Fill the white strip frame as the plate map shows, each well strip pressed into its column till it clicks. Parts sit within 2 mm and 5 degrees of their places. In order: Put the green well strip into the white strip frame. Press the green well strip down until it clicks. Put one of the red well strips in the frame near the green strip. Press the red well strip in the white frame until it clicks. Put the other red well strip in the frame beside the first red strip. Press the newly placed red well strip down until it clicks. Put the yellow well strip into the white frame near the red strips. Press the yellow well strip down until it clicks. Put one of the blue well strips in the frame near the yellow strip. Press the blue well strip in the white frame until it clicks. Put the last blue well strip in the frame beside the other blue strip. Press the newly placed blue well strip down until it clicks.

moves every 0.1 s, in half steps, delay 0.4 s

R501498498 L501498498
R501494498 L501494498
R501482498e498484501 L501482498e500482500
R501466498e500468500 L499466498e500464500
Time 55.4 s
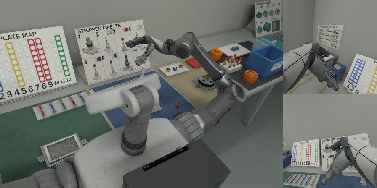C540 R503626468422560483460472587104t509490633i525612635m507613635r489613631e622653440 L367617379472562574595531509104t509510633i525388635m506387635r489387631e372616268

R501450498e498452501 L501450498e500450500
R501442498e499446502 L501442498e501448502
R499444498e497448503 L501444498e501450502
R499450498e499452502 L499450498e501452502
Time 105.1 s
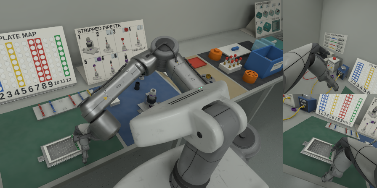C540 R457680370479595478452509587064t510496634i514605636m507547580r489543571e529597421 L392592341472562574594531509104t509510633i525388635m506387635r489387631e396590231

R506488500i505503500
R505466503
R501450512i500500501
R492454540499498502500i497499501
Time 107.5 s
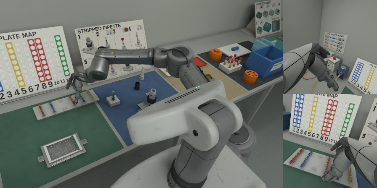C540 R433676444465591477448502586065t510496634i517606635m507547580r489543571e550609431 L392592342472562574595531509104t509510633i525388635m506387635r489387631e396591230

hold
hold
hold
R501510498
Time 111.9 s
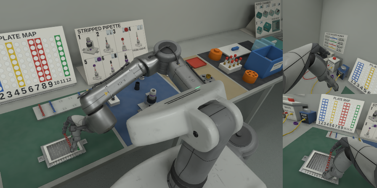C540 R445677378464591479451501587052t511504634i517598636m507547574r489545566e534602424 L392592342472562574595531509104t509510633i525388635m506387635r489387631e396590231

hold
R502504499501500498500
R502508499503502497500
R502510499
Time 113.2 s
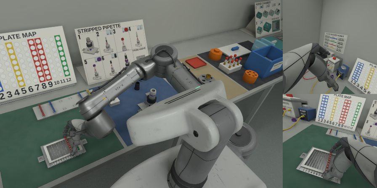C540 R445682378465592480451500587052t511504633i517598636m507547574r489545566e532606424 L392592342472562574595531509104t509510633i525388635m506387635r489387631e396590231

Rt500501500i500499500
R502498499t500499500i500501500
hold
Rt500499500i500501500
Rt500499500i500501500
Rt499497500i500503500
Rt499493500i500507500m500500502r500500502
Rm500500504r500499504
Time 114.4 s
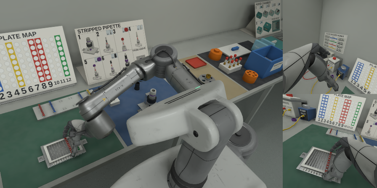C540 R445683378465592480451500587059t510499633i517603636m507547574r489545566e532606424 L392592342472562574595531509104t509510633i525388635m506387635r489387631e396590231

Rm500500501
R502496499
R502486499499500498500
R503476497498500494500e496474495
R510472485495498489500
R518476470494498485500
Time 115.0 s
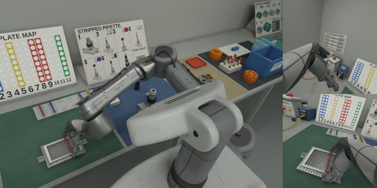C540 R445683378465592480451500587065t510496633i516607635m507547580r489544571e532606424 L392592342472562574595531509104t509510633i525388635m506387635r489387631e396590231

R525484456493498481500
R528490451495498481500
R524498460496498487500
R516502475498498492500
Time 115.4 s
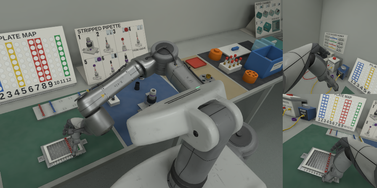C540 R446679377469593479451504587065t510496633i516607635m507547580r489544571e531602423 L392592342472562574595531509104t509510633i525388635m506387635r489387631e396590231

R509506487
R505508496499500498500
R502512499
R502514499
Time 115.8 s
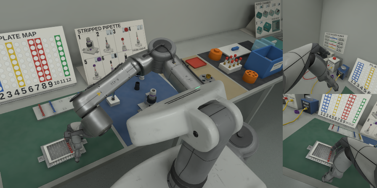C540 R451677368480595475451513586065t510496633i516606635m507547580r489544571e528598420 L391592342472562574595531509104t509510633i525388635m506387635r489387631e396590231

R502514499
R502518499
R500518500i501499500
hold
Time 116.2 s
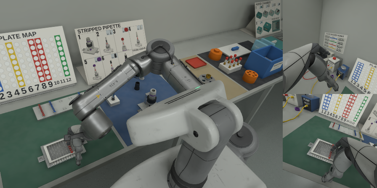C540 R452679367482595474451514586065t510496633i516607635m507547580r489544571e527599420 L392592342472562574595531509104t509510633i525388635m506387635r489387631e396590231

hold
R502516499
R502514499
R502504499i501501500
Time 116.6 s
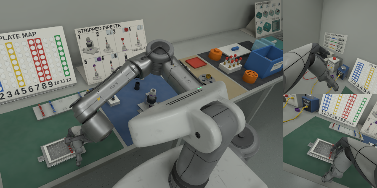C540 R452680367480595477451511587065t510496633i516606635m507547580r489544571e526600419 L392592341472562574595531509104t509510633i525388635m506387635r489387631e396590231

R502490499
R498468501i500501500
R494452508
R479454529497500503500
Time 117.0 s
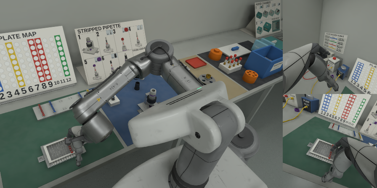C540 R452680367480595478451510587065t510496633i517605635m507547580r489544571e525600419 L392592341472562574595531509104t509510633i525388635m506387635r489387631e396590231

R457468554499500504500
R440484575500500508500
R433492586501498510500
R431496588501498510500
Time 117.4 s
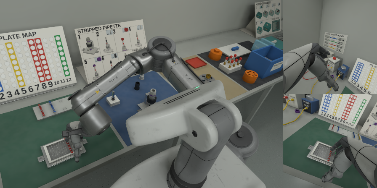C540 R451674368482595475451513586065t510496633i517607635m507547580r489544571e527597420 L391593342472562574595531509104t509510633i525388635m506387635r489387631e396590231

R429496589503500512500
R429498587504500513500
R431500586502500514500
R431500588502500514500
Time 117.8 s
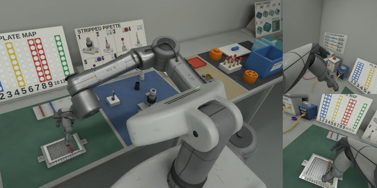C540 R438671383477594474450511586065t510496633i517607635m507547580r489544571e531597422 L391593342472562574595531509104t509510633i525388635m506387635r489387631e396590231

R431502588503502512500
R432504584503502512500
R434506577503500512500
R446512565
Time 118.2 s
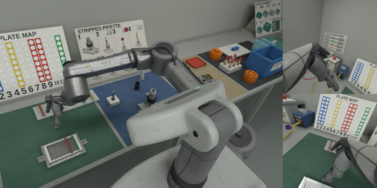C540 R423670401471592475449507586065t510496633i517607635m507547580r489544571e531602422 L392592342472562574595531509104t509510633i525388635m506387635r489387631e396591230

R459518553502500506500
R477526529
R491528511501502504500
R500522500
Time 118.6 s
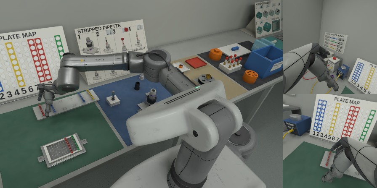C540 R408671418465591476448502586065t510496633i517607635m507547580r489544571e526609420 L392592342472562574595531509104t509510633i525388635m506387635r489387631e396591231

R503514497
R503508497
hold
hold
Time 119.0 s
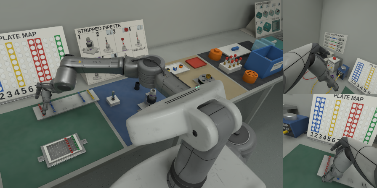C540 R403677424463590477449502586065t510496633i517607635m507547580r489544571e522615418 L392592342472562574595531509104t509510633i525388635m506387635r489387631e396590231

hold
R503510497
R503520497
R503524497
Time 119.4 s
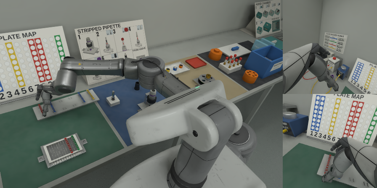C540 R403678424463590477449501586065t510496633i517607635m507547580r489544571e521616418 L392592342472562574595531509104t509510633i525388635m506387635r489387631e396591231

R502518499
R504512499
hold
hold
R502498499
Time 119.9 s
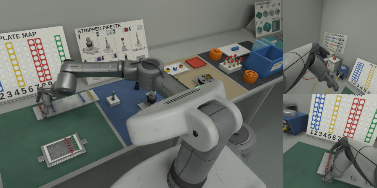C540 R403682424463590477449501586065t510496633i517607635m507547580r489544571e521618418 L392592342472562574595531509104t509510633i525388635m506387635r489387631e396591230

hold
hold
Rt501504500i500498500
Rt501507501i499494500
Rt502510501i500491500
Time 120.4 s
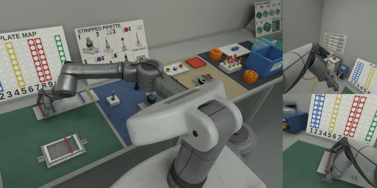C540 R404684424463590477449501586065t510496633i517607635m507547580r489544571e521619417 L392592342472562574595531509104t509510633i525388635m506387635r489387631e396591231

Rt501506500i500490500
Rt501504500i500495500
Rt500501500i500498500
R504496499t500504501i500498501m500500497r500500498
R504490499t500506500i500495500r500500497
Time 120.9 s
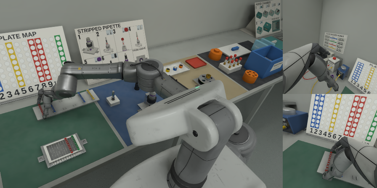C540 R403684424463590477449501586053t511503634i516599635m507547580r489544571e521619417 L392592342472562574595531509104t509510633i525388635m506387635r489387631e396591231

R503480497t500506500m500500496r500500497
R505466495t500505500i500495500m500500497r500500497
R509454489t500505500m500500497
R527452471t500505500r500501498
R546458450
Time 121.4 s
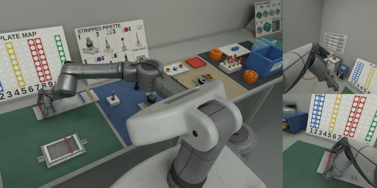C540 R404683424463590477449501586052t511504634i516598636m507547578r489544569e521619417 L392592342472562574595531509104t509510633i525388635m506387635r489387631e396591231

R563470430
R570480418
R575490412
R577496412498502499500
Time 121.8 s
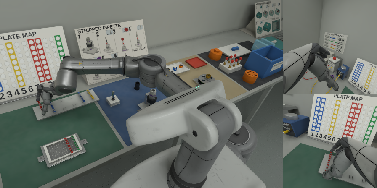C540 R405676421463590477449501586052t511504634i516598635m507547574r489544566e523613419 L391593342472562574595531509104t509510633i525388635m506387635r489387631e396591230

R579500411
R578502409
R575504414
R569508420
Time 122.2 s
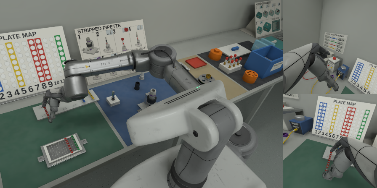C540 R419671406462590478449500586052t511504634i516598635m507547574r489545566e531605423 L392592342472562574595531509104t509510633i525388635m506387635r489387631e396591230

R558514432499500498500
R545522446
R528528467
R513530486
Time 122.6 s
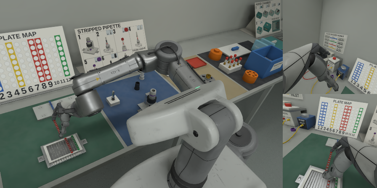C540 R434672388462589477450501587052t511504634i516598635m507547574r489545566e535602425 L392592342472562574595531509104t509510633i525388635m506387635r489387631e396591230

R505524496
R502514499
R502506499
hold
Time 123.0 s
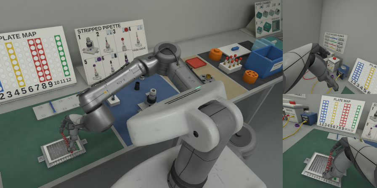C540 R443676377462590477451501587052t511504634i516598635m507547574r489545566e534604424 L392592342472562574595531509104t509510633i525388635m506387635r489387631e396590231

Rt499505501
Rt499505501
Rt499505500
Rt499505500
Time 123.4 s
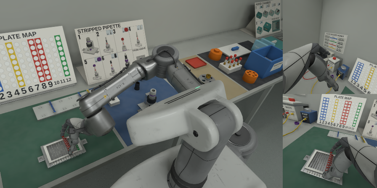C540 R444680377462590477450501587052t511504634i516598635m507547574r489545566e533607424 L392592342472562574595531509104t509510633i525388635m506387635r489387631e396590231

R502500499t499505500
R502504499502500499500t499505500
R502506499503500497500t499505500
R502506499t499505500
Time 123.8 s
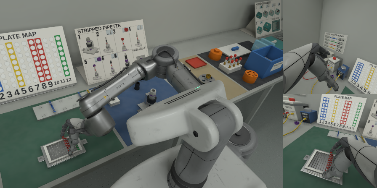C540 R444680377462590477450501587052t511504634i516598635m507547574r489545566e533607424 L392592342472562574595531509104t509510633i525388635m506387635r489387631e396590231

R501506498t499505500
R502508499t499505500
R502508499t499505500
Rt499505500
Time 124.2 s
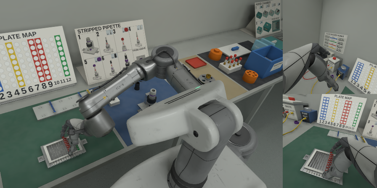C540 R444681377463590478450501587052t511504634i516598635m507547574r489545566e532607424 L392592342472562574595531509104t509510633i525388635m506387635r489387631e396590231

R504502499t499505500
Rt499505500
Rt499505500
R502500499t499505500
